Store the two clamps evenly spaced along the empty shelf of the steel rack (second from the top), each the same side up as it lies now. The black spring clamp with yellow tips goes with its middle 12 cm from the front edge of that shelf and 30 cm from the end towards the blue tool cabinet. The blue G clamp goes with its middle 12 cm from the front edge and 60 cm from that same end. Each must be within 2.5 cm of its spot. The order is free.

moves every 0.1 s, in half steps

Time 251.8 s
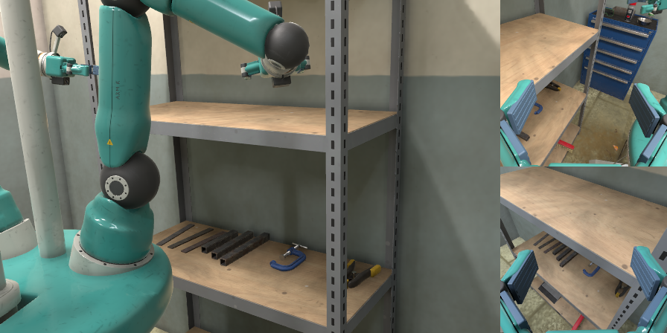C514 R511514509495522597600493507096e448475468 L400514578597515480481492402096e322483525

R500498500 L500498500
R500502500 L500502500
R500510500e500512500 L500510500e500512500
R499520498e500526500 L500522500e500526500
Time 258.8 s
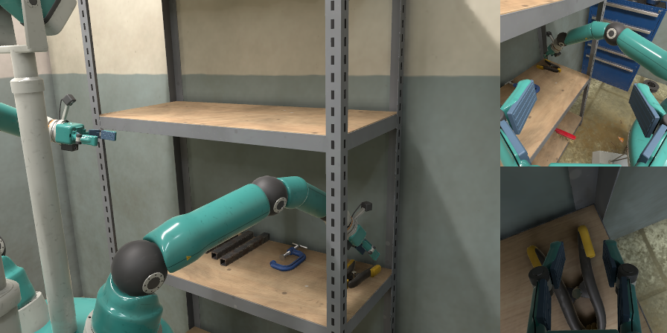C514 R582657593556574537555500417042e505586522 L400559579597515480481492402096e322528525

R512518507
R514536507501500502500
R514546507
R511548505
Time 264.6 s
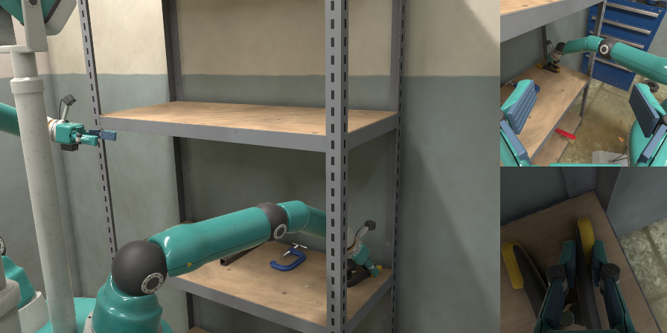C514 R585672594556575536555500416016e505603525 L400559578597515480481492402096e322528525

R500494500
R497480499
R495462496
R494450494
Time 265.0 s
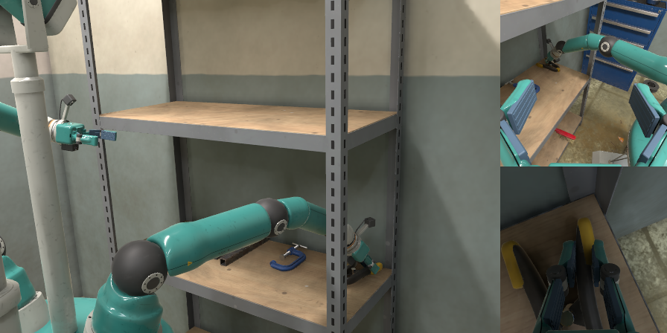C514 R584669594556574536554500416016e506599524 L400559579597515480481492402096e322528525

R492450496
R495468496
hold
hold
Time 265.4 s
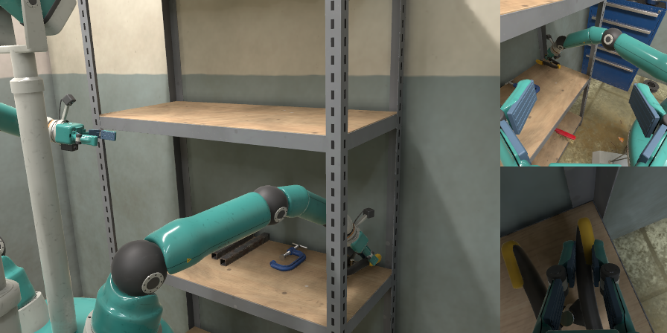C514 R583662594556575536555500416016e506592523 L400559578597515480481492402096e322528525

R500496500
R499494498
R496494493500504500500
R492492484497506499500
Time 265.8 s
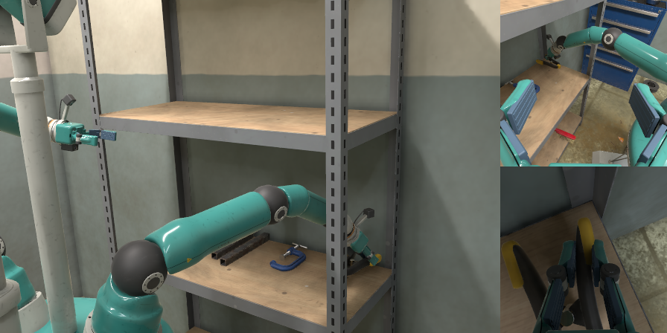C514 R583662593556575535553500415016e506591523 L400559579597515480481492402096e322528525

R482488473496510498500
R476484463498514497500
R469484453499514496500
R464486445499514496500
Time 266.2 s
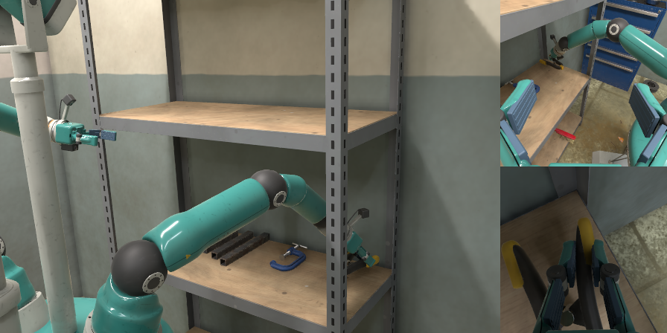C514 R578660586561573529546497411016e505580520 L400559579597515480481492402096e322528525

R457488435502510496500
R450486425503508498500
R441480422504504502500
R434472421503502505500
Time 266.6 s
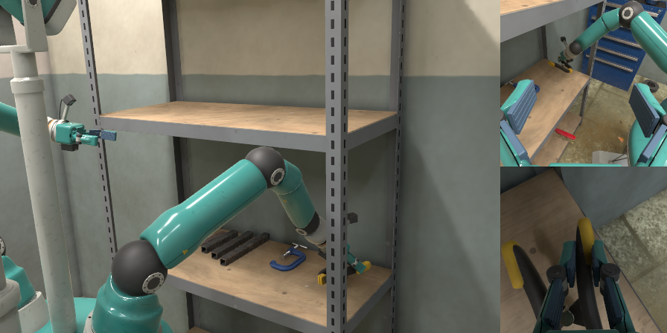C514 R567657570564571528541498409016e503564511 L400559578597515480481492402096e322528525

R430462426502502506500
R427456433499504506500
R427448440499504506500
R426444446499504506500
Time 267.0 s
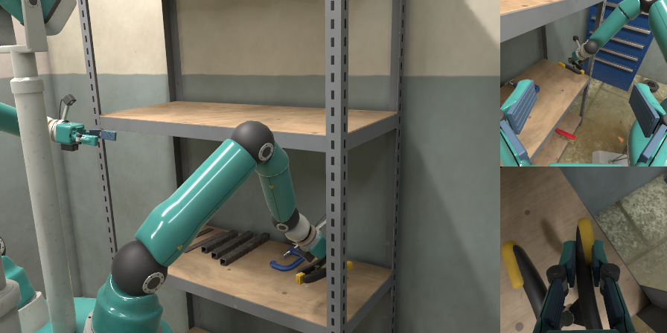C514 R551648556562573528540501408016e497548499 L400559579597515480481492402096e322528525

R427440448
R428436452498502504500
R428432456496502505500
R429430458
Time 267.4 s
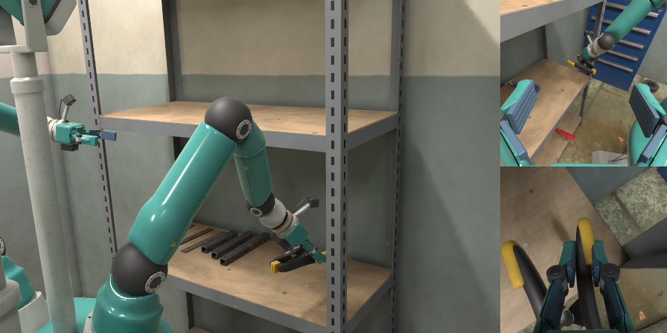C514 R537636546561575526539501408016e485535487 L400559578597515480481492402096e322528525

R430428460498502504500
R432426463
R433422468498500501500
R438416471498498501500
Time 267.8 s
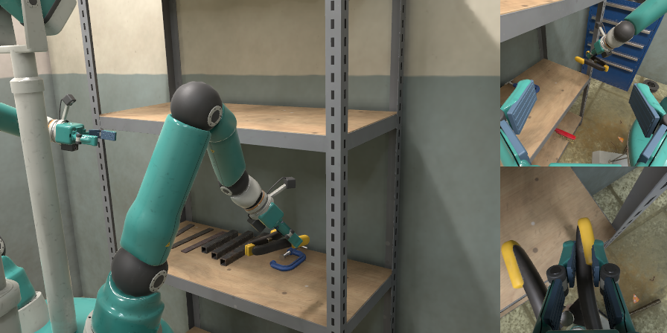C514 R519618537560576525538500408016e472526470 L400559578597515480481492402096e322528525

R443410475499496503500
R446408480499494503500
R451404487499494503500
R457400493498492504500
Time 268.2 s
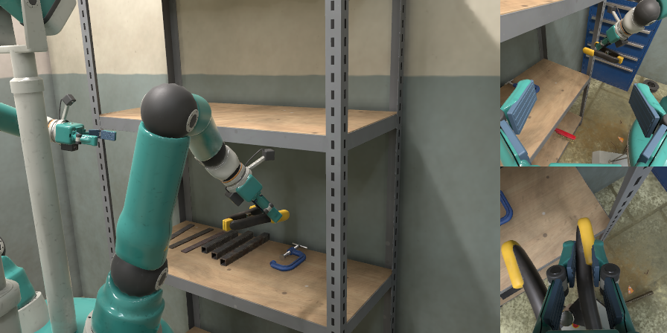C514 R507599532559576527542500409016e464526451 L399559578597515480481492402096e322528525

R459398496498490504500
R463396498499488503500
R465394502499488503500
R470392505499486503500
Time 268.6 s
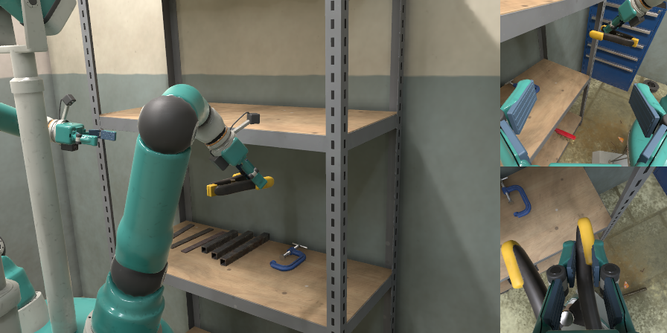C514 R499577531555577531549500413016e466530442 L399559578597515480481492402096e322528525

R473392510499486503500
R477392515499486503500
R480394525501488502500
R487398538501490502500
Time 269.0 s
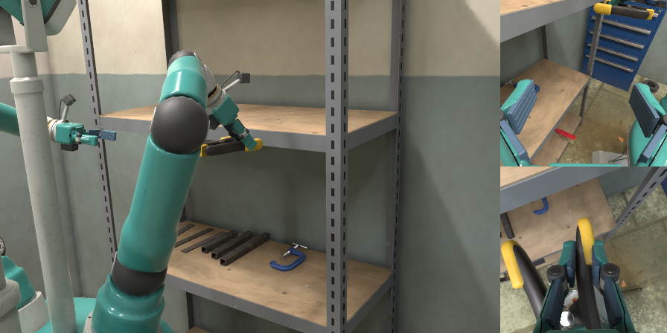C514 R494554535551578537557501418016e470530445 L400559578597515480481492402096e322528525

R498408554500492500500
R509420571501494497500
R518438586
R528456594502500496500
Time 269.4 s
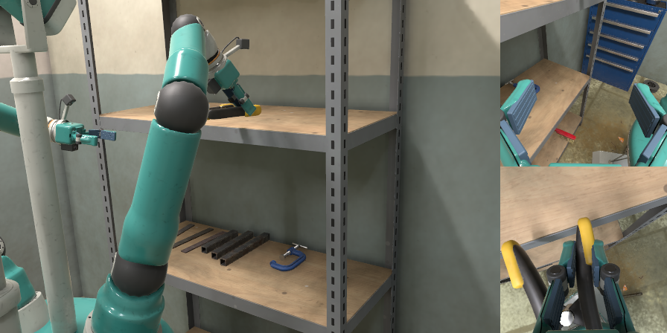C514 R496537549550578538561501421016e468525464 L399559578597515481482492402096e322528525

R534474599502502496500
R537484600502502496500
R539494599504504495500
R539502599505504497500
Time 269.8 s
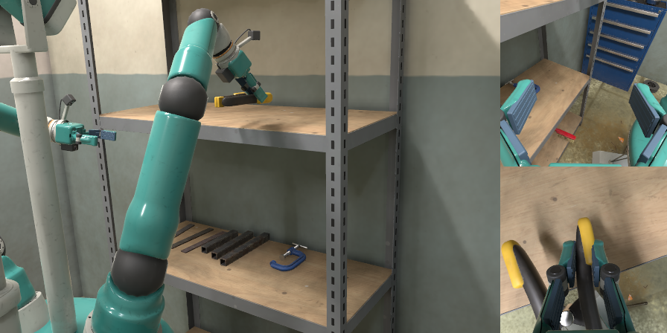C514 R504533571552576538559500419016e466526488 L400559578597515481482492402096e322528525

R541512598505502497500
R542524592504502495500
R536532577504504495500
R528536561
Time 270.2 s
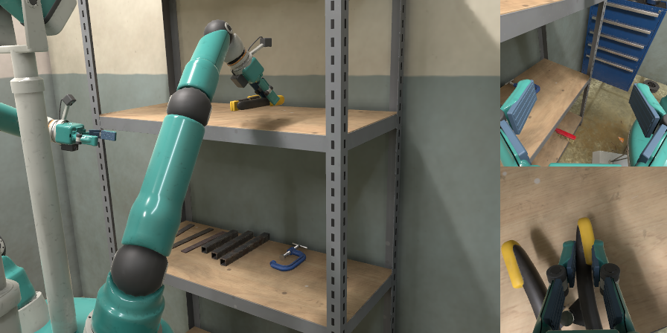C514 R513539590555574538556500417016e466533509 L400559579597515481482492402096e322528525

R519536540
R513534523500500500500
R506518508
R499504503
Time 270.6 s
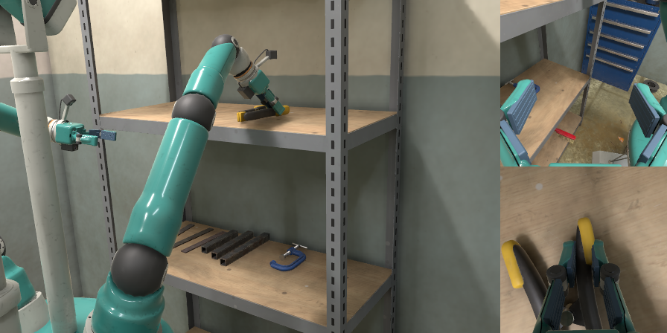C514 R516546597556574538556500417016e467536513 L400559579597515480481492402096e322528525

hold
hold
R502502499
R501508502499502503500
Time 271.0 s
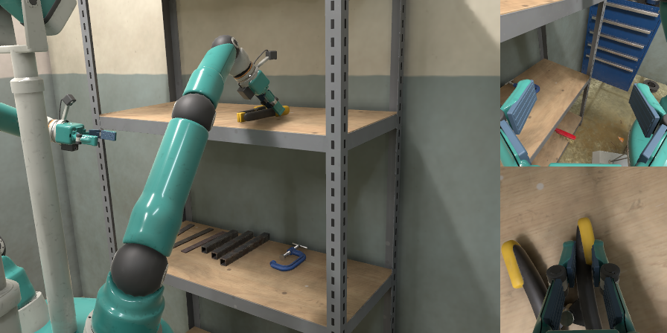C514 R516547597556574538556500417016e468536513 L400559579597515480481492402096e322528525

hold
R500500500500500500500
hold
hold
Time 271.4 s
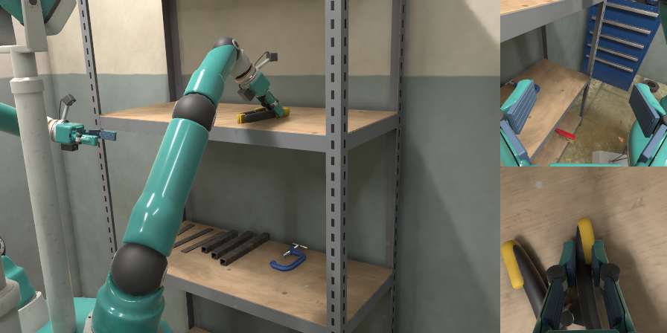C514 R516548597556574538555501417016e468536513 L399559578597515480481492402096e322528525

hold
hold
R501498497500500500527
hold
hold
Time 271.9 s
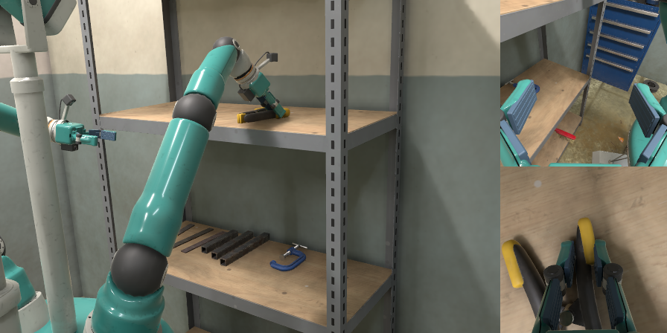C514 R516548597555574537555501417025e468536513 L400559578597515480481492402096e322528525

R500496500
hold
hold
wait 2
R495484496
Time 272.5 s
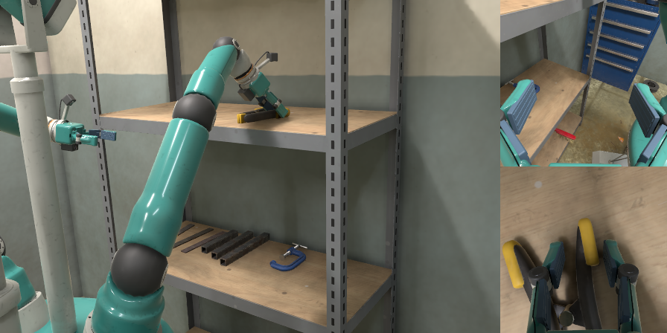C514 R516548597556574537555501417043e468536513 L400559578597515480481492402096e322528525

R489466491
R473450474502498499500
R457442457499496498500
R442448438498494501500
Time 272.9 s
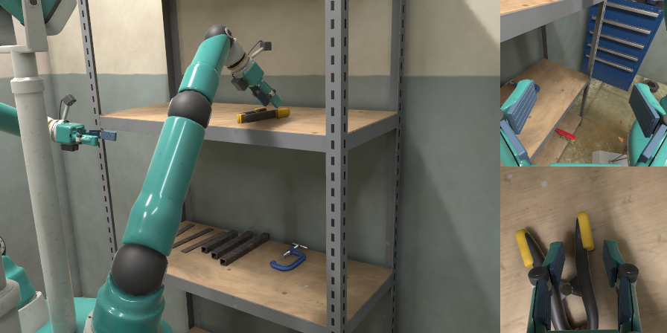C514 R512540593556574538556500417043e465534510 L400559579597515480481492402096e322528525

R433468427497492502500
R431488421495490503500
R433502420498490504497
R433516420498488504500
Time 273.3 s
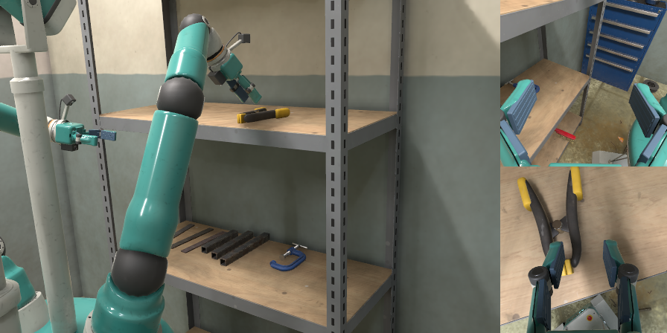C514 R496535575552575541562500422043e464525488 L399559578597515480481492402096e322528525

R434528421498488504500
R438544428498490504500
R444558434496492505500
R455574446496494505500
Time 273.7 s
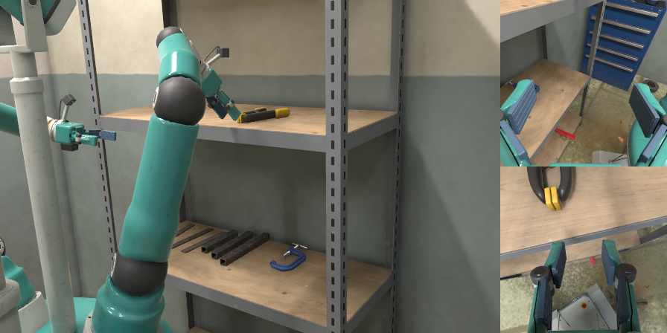C514 R482544559547577544568500427040e467524468 L399559578597515480481492402096e322528525

R464586459498496504500
R475596473
R485600484
R490602492498500501500
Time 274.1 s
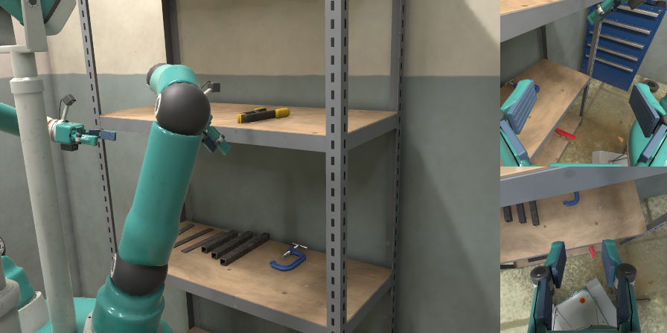C514 R476566553546577544569500428040e469526458 L399559578597515480481492402096e322528525

R494602499
R501602504
R504602507500500500500
R509602511
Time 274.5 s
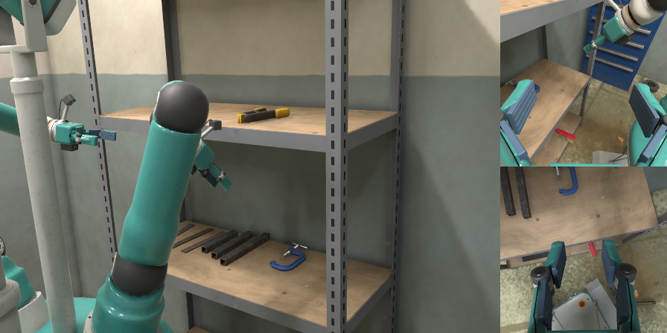C514 R476589554546577544569500428040e469525461 L399559578597515480481492402096e322528525

R515598519502500499500
R522594526
R526592533500498500500
R534588540500496500500
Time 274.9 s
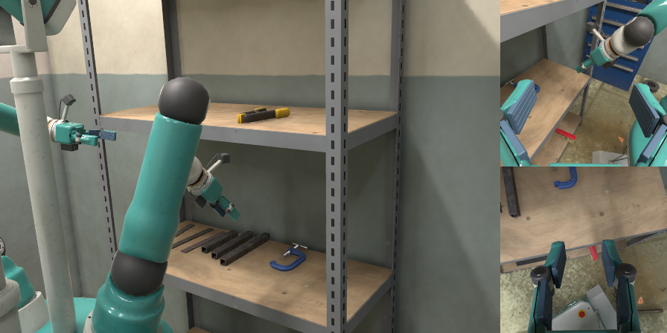C514 R480608558546577544569500428040e468525476 L399559578597515481482492402096e322528525

R539584544
R541580547501496497500
R544576552501494497500
R549572556503494498500
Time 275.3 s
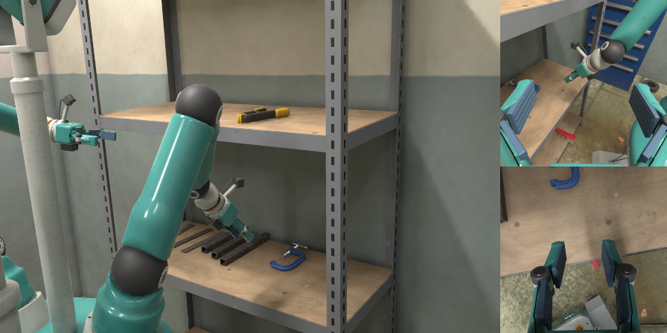C514 R489630569545577545572499431040e473531497 L399559578597515481482492402096e322528525

R552570557505494497500
R552566561505494497500
R555562565506494494500
R560556569506494494500
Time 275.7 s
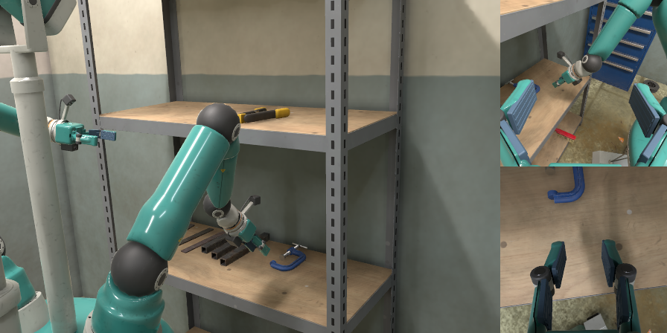C514 R499644580544576548574499433040e481543513 L399559578597515481482492402096e322528525

R562548572507494493500
R562538576506494491500
R566530581506494491500
R568518585506494494500
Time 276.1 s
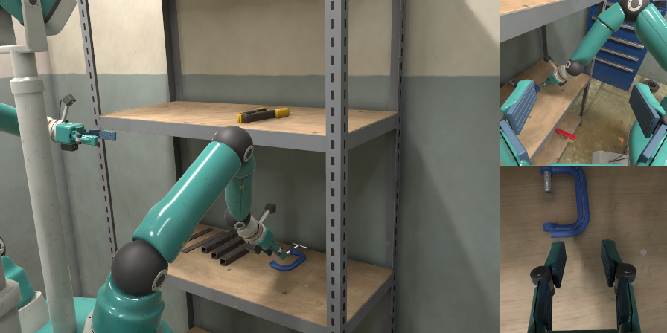C514 R514657598545572553578498437040e487558524 L399559578597515481482492402096e322528525

R565508584504494495500
R558496574505496497500
R548488562506496498500
R534484545504496499500
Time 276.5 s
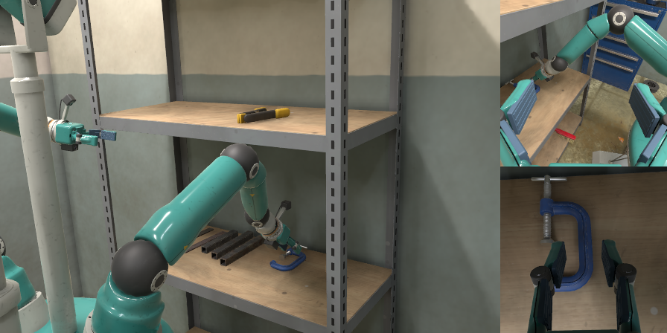C514 R525659612544570556580499439040e490568529 L400559579597515481482492402096e322528525

R520486527504498499500
R512488514
hold
hold
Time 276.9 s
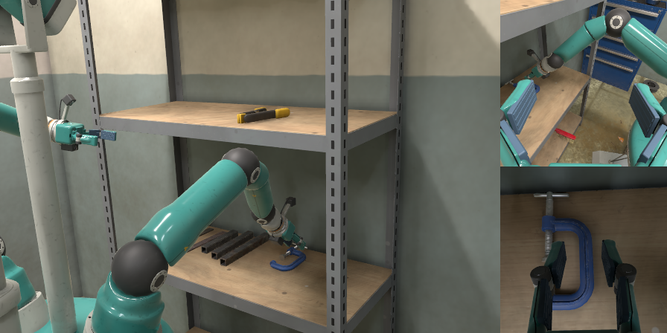C514 R529658617543569558580500441040e490570530 L400559578597515480481492402096e322528525

hold
R506504506
R511518509500498500500
R512534511
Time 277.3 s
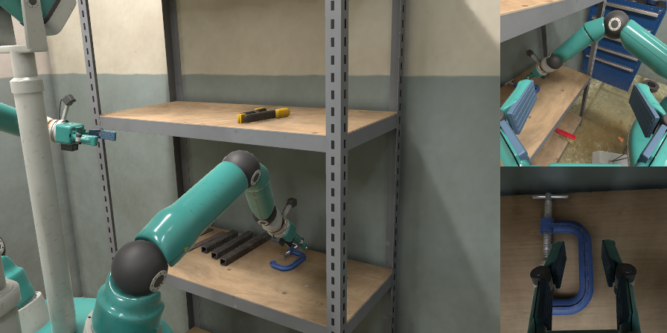C514 R530660618543569558581500441040e491573531 L399559578597515480481492402096e322528525

R512544511
R507544507
R504540502
R500526500
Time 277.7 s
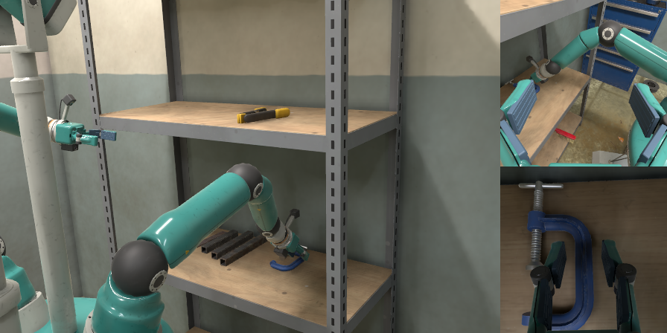C514 R532669620542569558581500441040e492582534 L400559579597515480481492402096e322528525

R500514500
R500504500
hold
hold
R499496498500500500461
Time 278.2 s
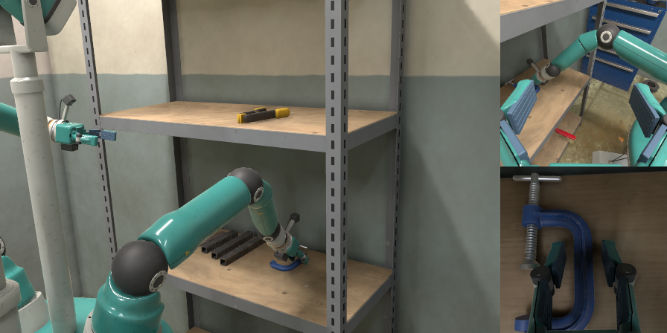C514 R532672620542569558581500441040e492584535 L400559578597515480481492402096e322528525

hold
hold
hold
hold
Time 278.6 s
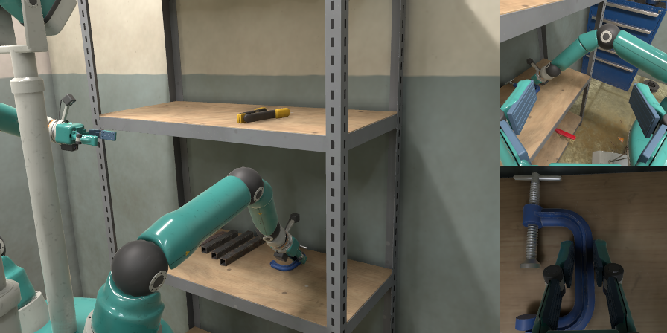C514 R531672620542569558581500441021e492583535 L400559578597515480481492402096e322528525

hold
R500494500
R499480498
R497462495
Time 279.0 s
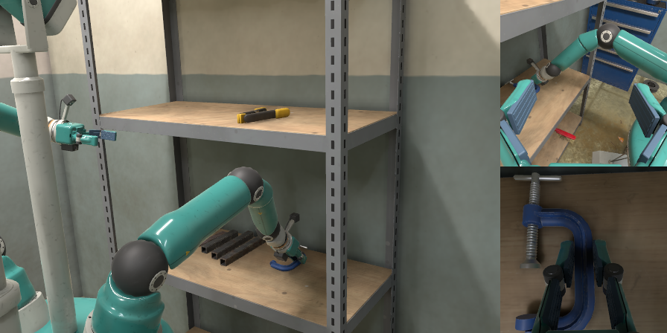C514 R531671620542570558581500441021e492583534 L400559579597515480481492402096e322528525

R497446495
R496446493
R497464495
hold
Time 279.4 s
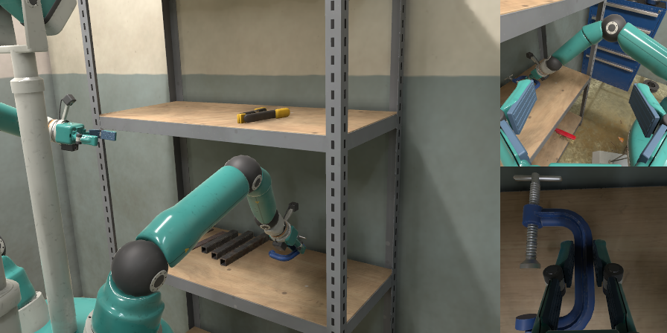C514 R531662619542569558581500441021e491575532 L400559579597515480481492402096e322528525

hold
hold
R489492491500502500500
R473490477502506499500
